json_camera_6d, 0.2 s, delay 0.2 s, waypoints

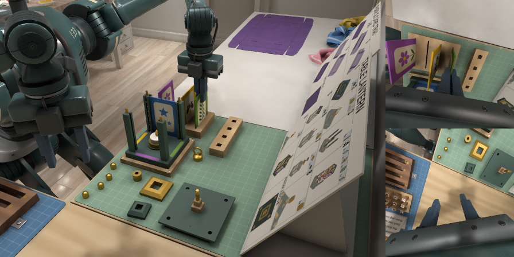R -212 48 574, 4 82 57, 98 -14 14, 45. L 23 -88 927, 3 82 57, 91 21 -36, 2. Base. Camera 563, -3 -82 -57
{"right": {"position": [-0.212, 0.048, 0.574], "rotation": [-0.196, -0.554, 0.809, 0.980, -0.140, 0.141], "gripper": 0.045}, "left": {"position": [0.023, -0.088, 0.927], "rotation": [0.417, -0.527, 0.740, 0.908, 0.214, -0.359], "gripper": 0.002}, "base": [0.000, 0.000, 0.000]}

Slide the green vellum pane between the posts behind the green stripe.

{"right": {"position": [-0.212, 0.048, 0.574], "rotation": [-0.196, -0.554, 0.809, 0.980, -0.140, 0.141], "gripper": 0.046}, "left": {"position": [0.020, -0.147, 0.885], "rotation": [0.417, -0.527, 0.741, 0.908, 0.215, -0.359], "gripper": 0.004}, "base": [0.000, 0.000, 0.000]}
